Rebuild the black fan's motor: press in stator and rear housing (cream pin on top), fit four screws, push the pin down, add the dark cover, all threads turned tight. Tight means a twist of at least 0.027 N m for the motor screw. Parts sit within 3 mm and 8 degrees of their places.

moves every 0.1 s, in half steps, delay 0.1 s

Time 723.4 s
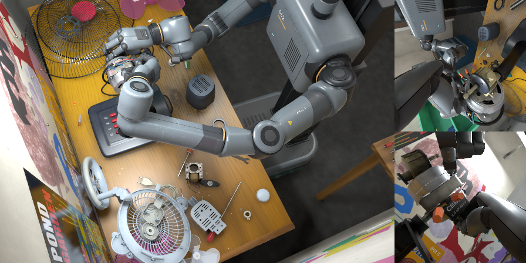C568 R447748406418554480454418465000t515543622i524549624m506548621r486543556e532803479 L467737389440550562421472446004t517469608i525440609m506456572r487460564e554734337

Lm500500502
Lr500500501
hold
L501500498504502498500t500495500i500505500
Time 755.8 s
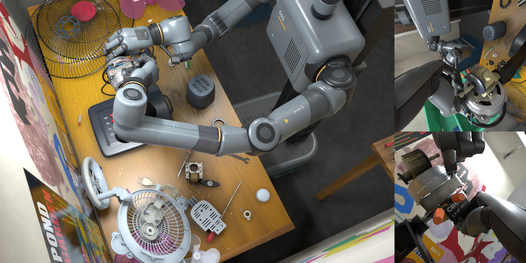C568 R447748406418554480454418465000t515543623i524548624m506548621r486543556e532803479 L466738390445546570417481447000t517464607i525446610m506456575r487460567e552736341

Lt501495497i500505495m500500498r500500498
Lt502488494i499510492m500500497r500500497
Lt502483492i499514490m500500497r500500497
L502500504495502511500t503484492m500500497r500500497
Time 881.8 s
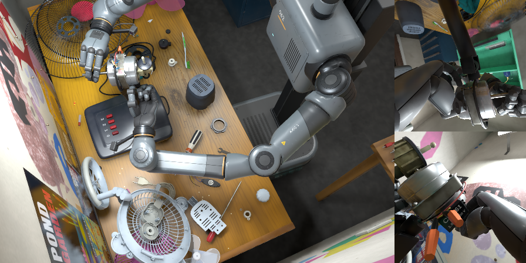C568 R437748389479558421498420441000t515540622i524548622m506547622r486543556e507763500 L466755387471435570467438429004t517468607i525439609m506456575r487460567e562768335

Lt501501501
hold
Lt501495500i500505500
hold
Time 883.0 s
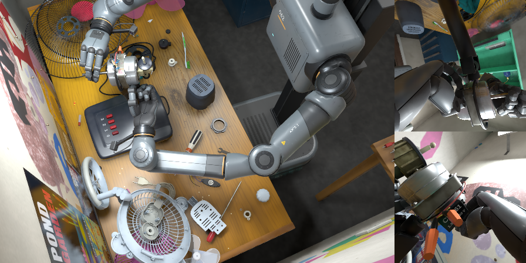C568 R437748389479558421498419441000t515540622i524547622m506547622r486543556e507763500 L466755388471435570467438429000t517461606i525447608m506456572r487460564e562768335

Lt502494498i499507496m500500497r500500497
Lt502493498i499508496m500500497r500500497
Lm500500497r500500497
Lt503492497i499510495m500500497
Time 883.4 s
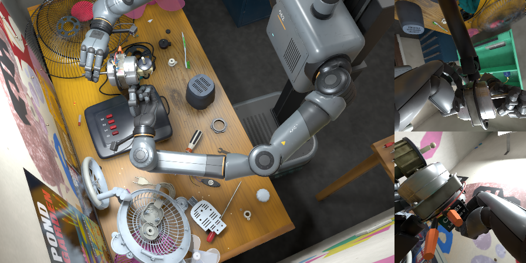C568 R437748389479558421498420441000t515540622i524547622m506547622r486543556e507763500 L466755388471435570467438429000t516459606i524447608m506456568r487460560e562768335

Lt503493496i499510494m500500497r500499498
Lt503492496i499511494m500500497r500499498
Lt503491496m500500497
L504496500t503492496i499509494m500500499
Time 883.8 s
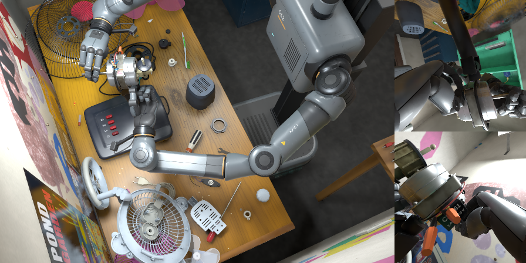C568 R437748389479558421498419441000t515540622i524547622m506547622r486543556e507763500 L466755388471435570467438429000t516459606i524448608m506456564r487459558e562768334

L505496499t502498498i500503497m500500504r500500503
L507498497499498502500t501506501i500494500m500500506r500501507
L503500495498494503500t501509502i501491501m500500506r500501508
L501502494497490510500t501510502i501491501m500500506r500500506
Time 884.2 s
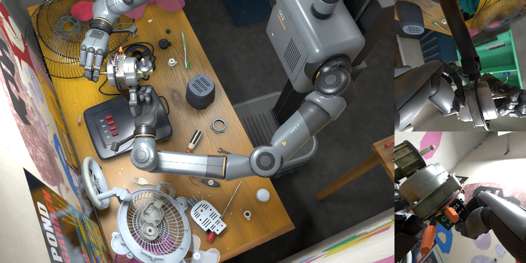C568 R438748389479558421498419441000t515540622i524547622m506547622r486543556e507763500 L466755387470435570469437429000t517463607i525443608m506456570r487460564e563768333

L499500497498486515500t501507502i500496501m500500505r500500503
L498498503497484517500t500502500
L499496506497486512500
L500494504499490509500t500499500
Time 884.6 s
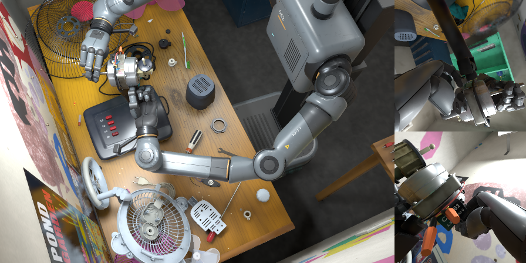C568 R438748389479558421498419441000t515541622i524548622m506547622r486543556e507763500 L465755387470433568483433428005t517469607i525439609m506456575r487460567e566771332

hold
L502498504
hold
hold
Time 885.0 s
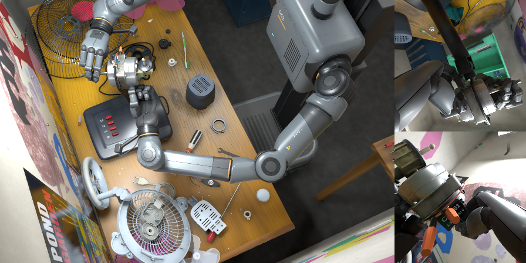C568 R438748388479558421498420441000t515541622i524548622m506547622r486543556e507763500 L465755387470433568486433427004t517468608i525440609m506456575r487460567e566771332

Li500499500
hold
hold
Lt500499500
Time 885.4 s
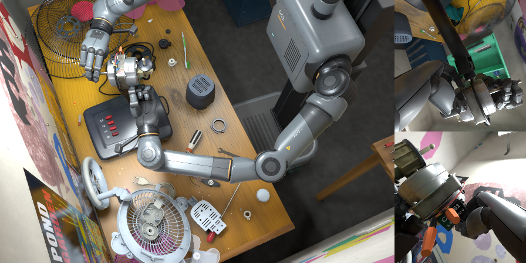C568 R438748388479558421498420441000t515541622i524548622m506547622r486543556e507763500 L465755387470433568486433427004t517468608i525440608m506456575r487460567e566771332

hold
Li500498501
hold
hold
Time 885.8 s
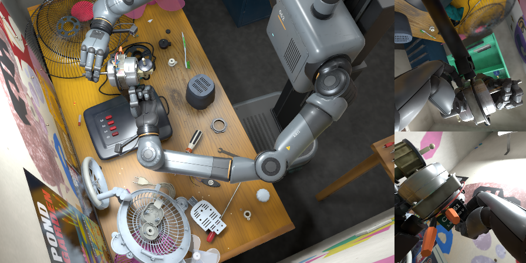C568 R438748388479558422498420441000t515541622i524548622m506547622r486543556e507763500 L465755387470433568486433427003t517467608i525440609m506456575r487460567e566771332

hold
hold
Lt501500499
Lt501501499
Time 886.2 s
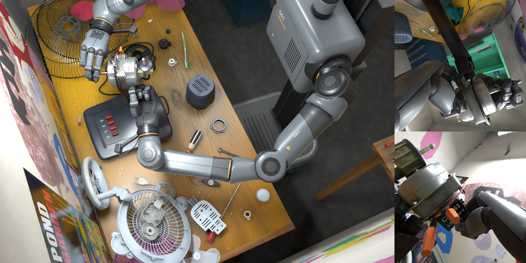C568 R438748388479558422498420441000t515541622i524548622m506547622r486543556e507763500 L465755387470433568486433427003t517467608i525440609m506456575r487460567e566771332

Li500498501
hold
hold
hold
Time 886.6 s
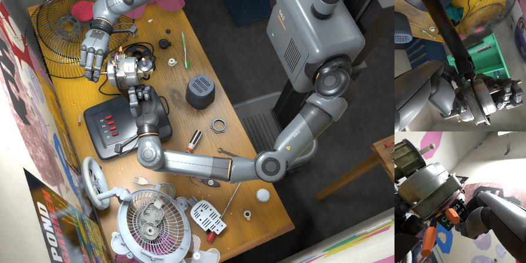C568 R438748389479558422498420441000t515541622i524548622m506547622r486543556e507763500 L465755387470433568486433427004t517468607i525440609m506456575r487460567e566771332

Lt500500501
Li500497501
hold
hold
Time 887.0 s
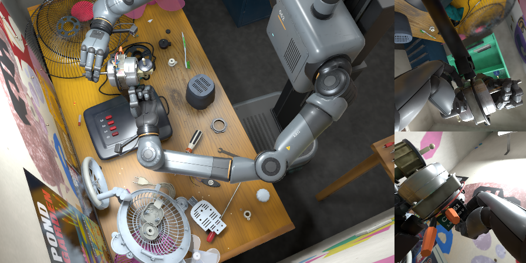C568 R438748389479558422498420441000t515541622i524548622m506547622r486543556e507763500 L465755387470433568486433427004t517468608i525440609m506456575r487460567e566771332

hold
Lt500496500i500503500
Lt500495500i500505500
L502498504
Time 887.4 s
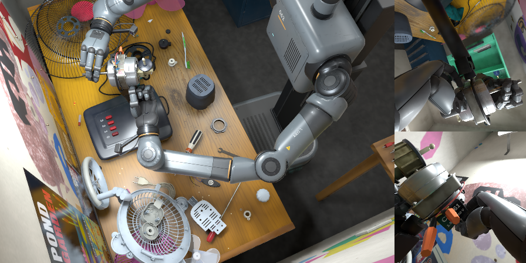C568 R438748389479558421498420441000t515541622i524548623m506547622r486543556e507763500 L465755387470433568486433427000t517465608i525442609m506456575r487460567e566771332

Lt500501500i499505500
Li499505500
Lt500501500i500501500
Lt501494497i500503497m500500499r500500499
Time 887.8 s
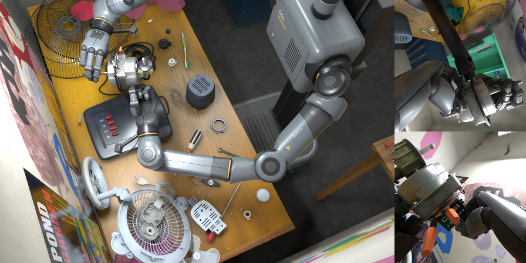C568 R438748389479558422498420441000t515541622i524548623m506547622r486543556e507763500 L465755387470433568486433427000t517467608i525446609m506456575r487460567e566771332

Lt502489495i499507495m500500497r500500497
Lt502488494i499509494
Lt502493497i500505497m500500497r500500497
Lt501497499i500503498m500500497r500500497
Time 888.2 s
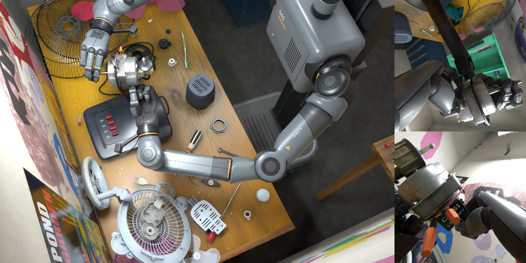C568 R438747388479558421498420441000t515541622i524548623m506547622r486543556e507763500 L465755387470433568486433427000t517462606i525447608m506456571r487460564e566771332

Lt501498500m500500497r500500497
Lm500500497r500500497
Lt501497500i500505498m500500497r500500497
Lm500500497
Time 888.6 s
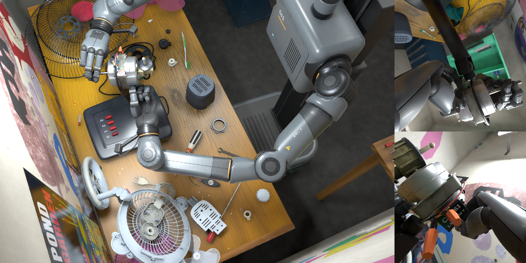C568 R438747388479558422498420441000t515541622i524548623m506547622r486543556e507763500 L465755387470433568486433427000t517462606i525447608m506456567r487460560e566771332

Lm500500497r500499498
Lt501496499m500500497
Lt501497499m500499498r500499499
Lr500499499
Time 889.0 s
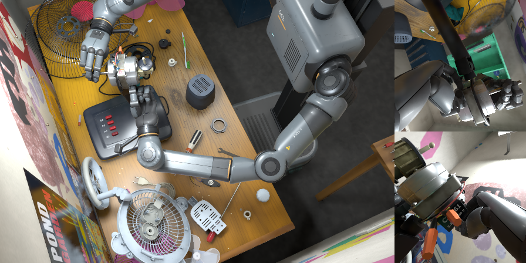C568 R438747388479558422498420441000t515541622i524548623m506547622r486543556e507763500 L465755387470433568486433427000t517462606i524447609m506456564r487459558e566771332

Lr500499499
L505496503r500499499
L507496504
L509496505t501496499i499505497
